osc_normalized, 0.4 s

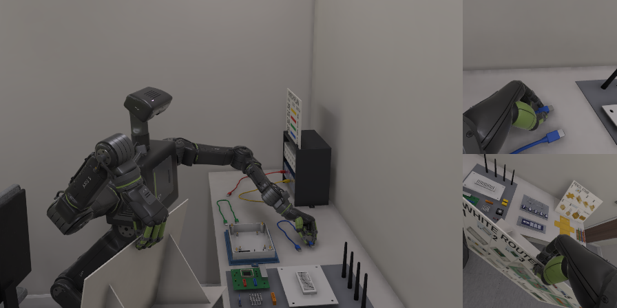R 322 -591 374, -27 1 -96, 96 0 -27, 0, tips 15 37 124, 20 49 125, 4 49 123, -12 46 121, -28 48 109. L 615 139 19, 32 -53 -79, -85 -52 1, 0, tips 16 -37 124, 16 -59 125, 6 -44 63, -10 -42 57, -21 -41 52. Base. Camera 789 -1472 905, -27 91 -32, 96 28 -2

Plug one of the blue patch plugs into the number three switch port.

[0.000, 0.000, 0.000, 0.000, 0.000, 0.000, 1.00, 0.000, 0.000, 0.000, 0.000, 0.000, 0.000, 0.000, 0.000, 0.000, 0.000, 0.000, 0.000, 0.000, 0.000, 0.000, -0.001, 0.003, 0.068, 0.000, 0.000, 0.000, 1.00, -0.005, 0.057, 0.028, -0.009, -0.056, 0.034, 0.000, 0.000, 0.000, 0.001, -0.006, -0.007, 0.000, 0.000, 0.000, 0.000, 0.000, 0.000]
